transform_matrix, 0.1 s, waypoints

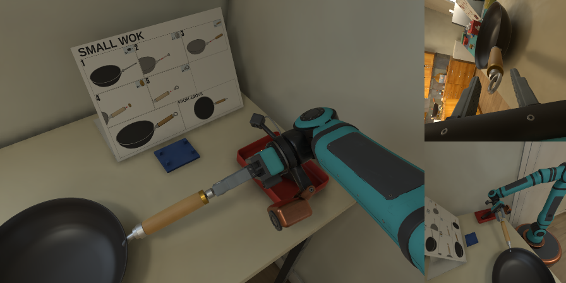R 554 44 147, 0 94 -34, 55 -28 -79, 46. Camera 247 205 657, 61 -28 -74, -39 -92 3
matrix: 0.836 0.549 0.005 0.554 0.180 -0.283 0.942 0.044 0.519 -0.786 -0.335 0.147; gripper: 0.046

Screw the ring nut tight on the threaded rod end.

matrix: 0.213 0.977 0.007 0.553 0.332 -0.079 0.940 0.044 0.919 -0.198 -0.341 0.148; gripper: 0.045
